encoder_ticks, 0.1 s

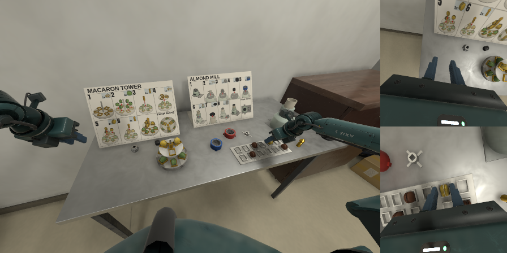R joints 71 78 -89 86 -95 47 3, 501 -501 31, 42 4 -90, 10 -100 1, 30. L joints 56 67 -42 119 -113 89 43, 477 317 194, 47 -1 -88, 0 -100 1, 30. Torso joints 345. Base. Camera 114 -14 504, 76 -13 -63, -17 -99 0
2852,2938,1036,3026,971,2580,2088,30,2685,2808,1565,3404,757,3066,2538,30,345,0,0,2048

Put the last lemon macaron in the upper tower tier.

2852,2939,1037,3024,973,2580,2085,19,2685,2807,1565,3404,757,3066,2538,30,345,0,0,2048
